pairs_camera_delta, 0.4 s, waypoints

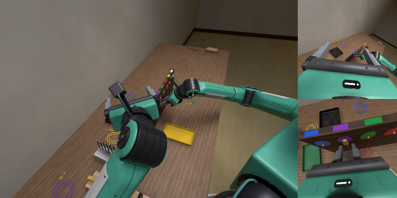R 82 21 935, -60 38 71, 41 -62 67, 28. L -57 -9 475, -22 -44 87, 95 -29 10, 110. Base. Camera 762, -4 -75 -65

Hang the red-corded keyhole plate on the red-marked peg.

R: position x=-3 y=+0 z=+1 rotation rx=-0.3 ry=-0.2 rz=+0.3 grip=-28 | L: position x=+0 y=+0 z=+0 rotation rx=+0.0 ry=+0.0 rz=+0.1 | base forward=+0 left=+0 turn_left=+0.0
